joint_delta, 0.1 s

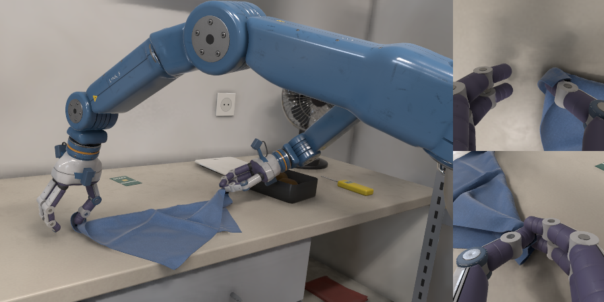R joints 101 -9 55 89 -55 -38, 722 55 45, 28 85 -44, 95 -31 0, 0, tips 0 -2 142, 12 4 145, -12 9 146. L joints 111 22 50 -11 -42 83, 716 460 30, 25 11 -96, 15 -99 -7, 35, tips 0 27 146, 12 -26 146, -12 -25 146. Torso joints 766. Camera -111 730 372, 76 -61 -21, -61 -79 8

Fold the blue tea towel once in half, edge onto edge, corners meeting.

Rt500504499i500495498m500493497 L500496497495495508501t500500500i500500500m500500500
